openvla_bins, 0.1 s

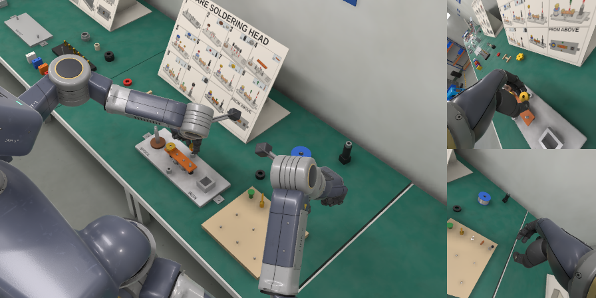R 198 118 1109, 0 67 74, 74 -50 45, 30, tips 15 24 124, 24 69 125, 6 69 125, -10 40 66, -22 39 59. L -82 -9 1382, 0 67 74, 33 70 -63, 18, tips 16 -30 124, 24 -64 125, 6 -62 125, -10 -42 56, -22 -42 51. Base. Camera 1097, 0 -67 -74

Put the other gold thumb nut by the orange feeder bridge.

128 128 128 128 128 128 81 128 128 128 128 128 128 128 128 128 128 128 128 128 128 128 127 131 123 127 114 111 9 128 128 128 128 128 128 128 128 128 128 128 128 128 128 128 128 128 128
